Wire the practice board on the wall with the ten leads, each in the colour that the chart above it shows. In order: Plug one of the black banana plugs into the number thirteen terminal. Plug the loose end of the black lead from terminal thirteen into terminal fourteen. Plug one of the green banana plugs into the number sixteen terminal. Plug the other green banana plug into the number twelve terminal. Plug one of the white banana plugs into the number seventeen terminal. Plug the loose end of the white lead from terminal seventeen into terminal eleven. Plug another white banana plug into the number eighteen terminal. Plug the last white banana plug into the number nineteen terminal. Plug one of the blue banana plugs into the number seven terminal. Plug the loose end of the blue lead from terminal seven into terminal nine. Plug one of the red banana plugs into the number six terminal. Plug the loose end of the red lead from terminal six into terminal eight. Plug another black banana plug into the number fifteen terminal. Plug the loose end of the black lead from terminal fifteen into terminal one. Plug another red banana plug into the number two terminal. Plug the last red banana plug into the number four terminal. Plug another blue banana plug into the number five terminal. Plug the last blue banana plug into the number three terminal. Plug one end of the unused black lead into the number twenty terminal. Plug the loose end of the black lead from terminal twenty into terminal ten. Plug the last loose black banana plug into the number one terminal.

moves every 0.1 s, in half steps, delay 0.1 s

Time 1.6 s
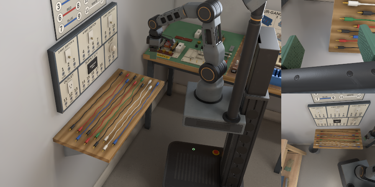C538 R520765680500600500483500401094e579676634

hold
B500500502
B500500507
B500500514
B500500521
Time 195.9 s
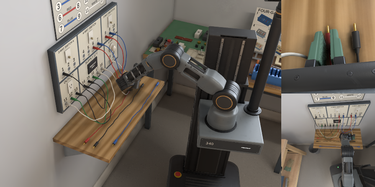C538 R494800659529553580594500465011e537716595

R505450497
R530448481494496491500
R557464466485490483500
R573478457482488478500
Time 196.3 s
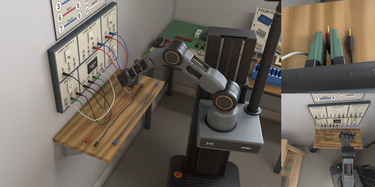C538 R496792657529554579594497467011e540709594

R576484451481488476500
R549476437483482482500
R513464424485474490500
R484458419486468493500
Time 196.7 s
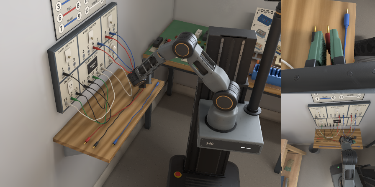C538 R510787646529560575596479480011e550696588

R468456422489466497500
R458456422490466501500
R456456423490466503500
R456458423492466502500
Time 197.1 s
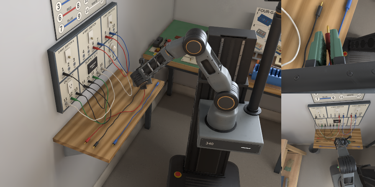C538 R504778629512566575597476506011e559687578

R456458423492466502500
R456456423493466504500
R457454425493466506500
R457452425493466506500
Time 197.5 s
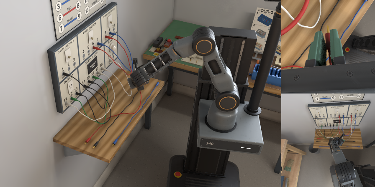C538 R495768612491570571592479532011e566682571

R455448425494466508500
R453442426494468510500
R453438426494468510500
R454436428497466511500
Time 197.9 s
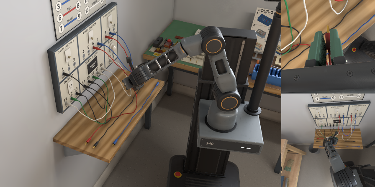C538 R485756595470572563582486555011e573679567

R452432430497466511500
R453430432497468513500
R453428432497470513500
R447428435500472515500
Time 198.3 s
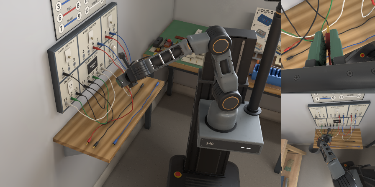C538 R475742579449569551567494574011e578677565

R440428446500474515500
R429432465500478516500
R419436485502482516500
R410450506504486515500
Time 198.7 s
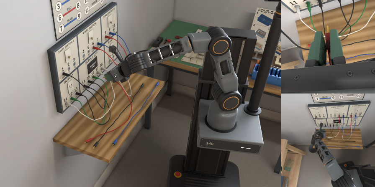C538 R461726568433563540551500586011e576678564

R402466520506490513500
R400488523505492509500
R406506519506492507500
R425514514
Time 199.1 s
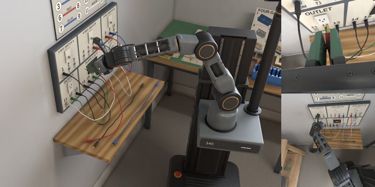C538 R441718570425556536544501590011e562684563

R447516510
R472510505
hold
hold
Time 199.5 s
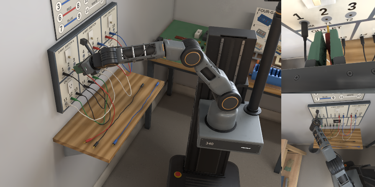C538 R428720572423554535542500591011e551692563

hold
hold
hold
R493502504500498500500
